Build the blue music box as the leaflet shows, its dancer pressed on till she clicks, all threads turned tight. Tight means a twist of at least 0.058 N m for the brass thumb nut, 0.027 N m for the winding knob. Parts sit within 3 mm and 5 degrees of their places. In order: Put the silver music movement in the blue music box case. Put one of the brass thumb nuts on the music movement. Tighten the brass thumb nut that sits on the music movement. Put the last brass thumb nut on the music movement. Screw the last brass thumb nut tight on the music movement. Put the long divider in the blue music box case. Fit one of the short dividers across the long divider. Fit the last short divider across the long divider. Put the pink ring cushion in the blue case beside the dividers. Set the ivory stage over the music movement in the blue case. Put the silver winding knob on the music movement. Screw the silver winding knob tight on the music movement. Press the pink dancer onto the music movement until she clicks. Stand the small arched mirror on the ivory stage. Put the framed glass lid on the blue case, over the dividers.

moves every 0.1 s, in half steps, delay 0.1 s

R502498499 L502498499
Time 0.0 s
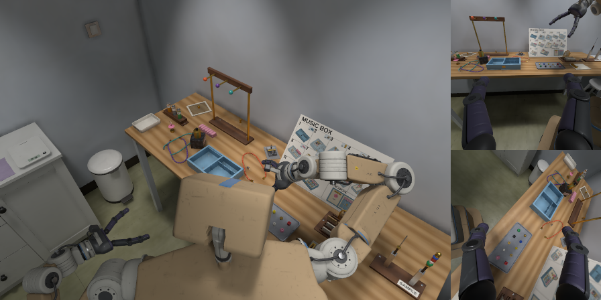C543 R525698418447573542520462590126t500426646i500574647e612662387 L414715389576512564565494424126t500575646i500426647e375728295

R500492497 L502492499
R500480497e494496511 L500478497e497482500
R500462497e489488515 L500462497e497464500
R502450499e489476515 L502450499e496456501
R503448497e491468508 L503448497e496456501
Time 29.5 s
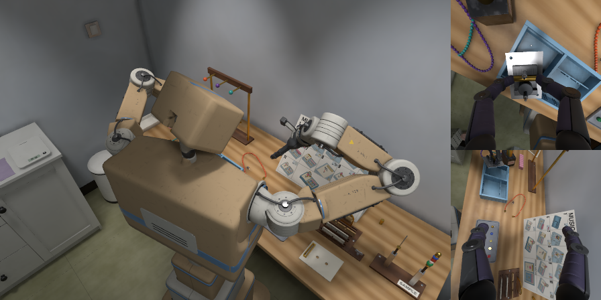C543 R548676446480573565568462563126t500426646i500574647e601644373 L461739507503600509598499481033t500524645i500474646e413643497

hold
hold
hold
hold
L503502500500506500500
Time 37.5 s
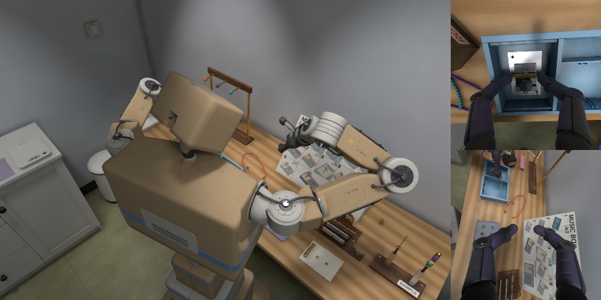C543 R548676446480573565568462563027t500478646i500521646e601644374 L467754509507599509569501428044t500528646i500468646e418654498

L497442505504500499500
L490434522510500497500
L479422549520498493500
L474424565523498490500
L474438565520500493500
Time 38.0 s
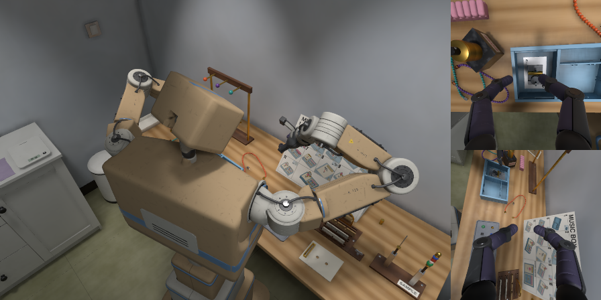C543 R548676446480573565568462563027t500478646i500522646e601644374 L464737517511597519570506429044t500530646i500470646e411644497

L479456552515500495500
L486472539510500497500
L491484521
L495492507503500500500
hold
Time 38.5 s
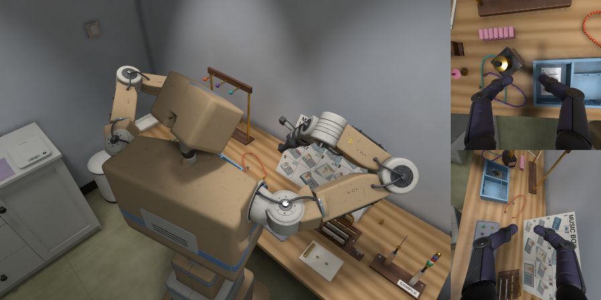C543 R548676447480573565568462563027t500478646i500522646e601644374 L460728528515595528570510429044t500530646i500470646e402639496

hold
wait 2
R497496497
R496494495
hold
hold
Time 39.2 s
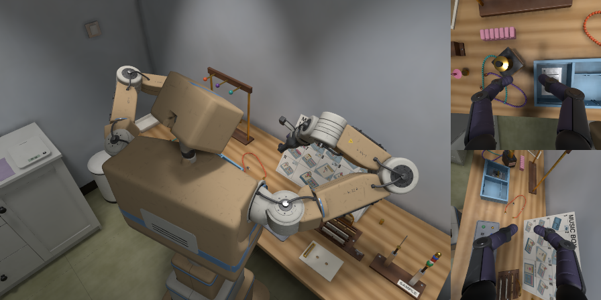C543 R548676446480573565568462563027t500478646i500522646e601643374 L460728528514595529570511430044t500530646i500470646e402639496

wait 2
R493502498497502503500
R486510499491506505500e490484513
R477516498482510507500e489470518
R475520498477514510500e481458521
R476528497472522511500e476450524
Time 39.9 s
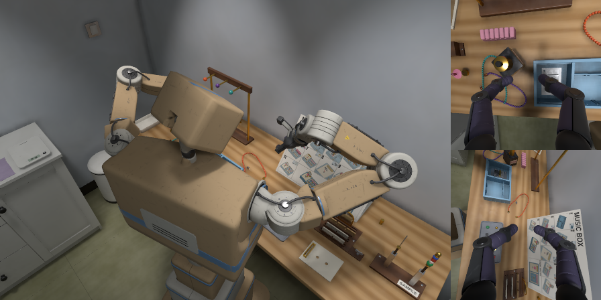C543 R545678446480577561571469563027t500478646i500522646e600640376 L460728528514595529570511430044t500530646i500470646e402639496

R485532495470530508500e470442523
R499534493470538505500e464436520
R513532491472544501500e461432513
R529526491476548500500e458436507
R539520490480550496500e460442503
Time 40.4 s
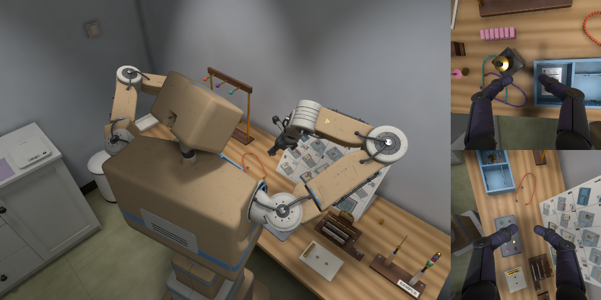C543 R544687445491590543589488544027t500478646i500522646e591624381 L460728528515595529570511430044t500530646i500470646e402639496

R543512489486546496500e462450499
R542506490490540495500e466458497
R533500493493530495500e475470498
R519498494497518497500e484484500
R507498496
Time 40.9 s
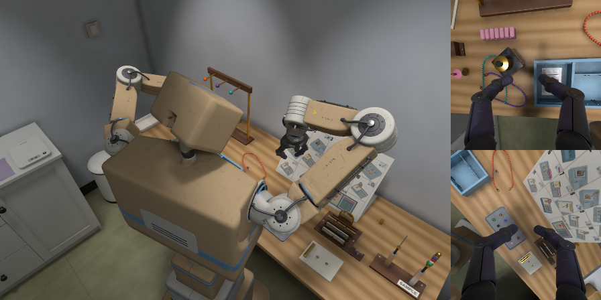C543 R555691443508595531599489508027t500478646i500522646e582611380 L460728528515595529570511430044t500530646i500470646e402639496

hold
hold
hold
B499496501
B495486502
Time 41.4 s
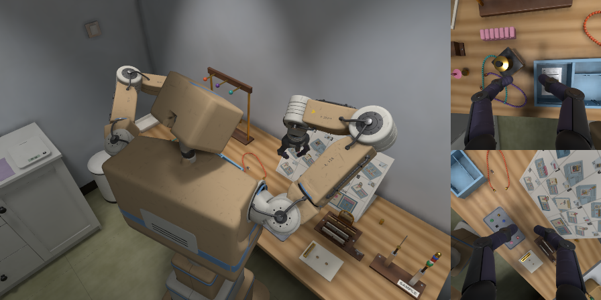C543 R556691443509595531599488505027t500478646i500522646e581610380 L460728528515595529570511430044t500530646i500470646e402639496

B490473503
B487464503
B487465503
B490473503
B495486502
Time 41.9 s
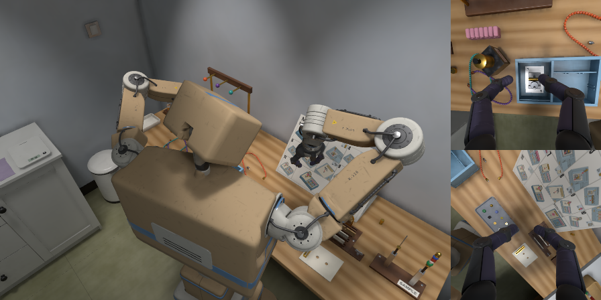C543 R567691431509595531599489506027t500478646i500522646e591610369 L470728515514595529571511430044t500530646i500470646e411639484

hold
hold
hold
hold
hold
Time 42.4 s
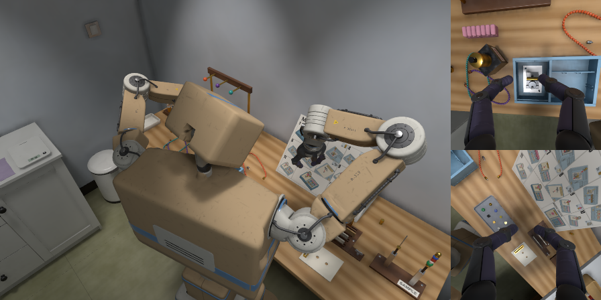C543 R566691431509595531599488506027t500478646i500522646e593610368 L470729515514595529571510430044t500530646i500470646e413639481

hold
hold
R499488498501508502500
R503478495502516506500
R515470493503530510500
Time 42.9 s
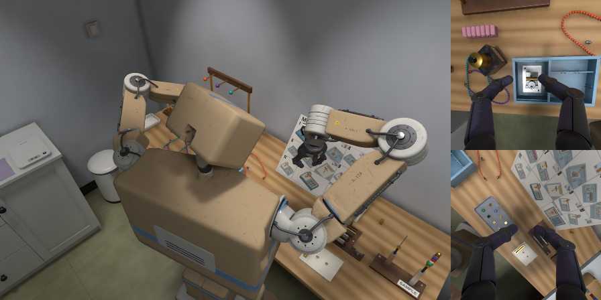C543 R567690430509595531599489502027t500478646i500522646e593610367 L470729514514595529571511430044t500530646i500470646e413639481

R528468489505544515500
R541478486506556519500
R550492481505562522500
R550504481505564522500
R547510484505564522500e524522476
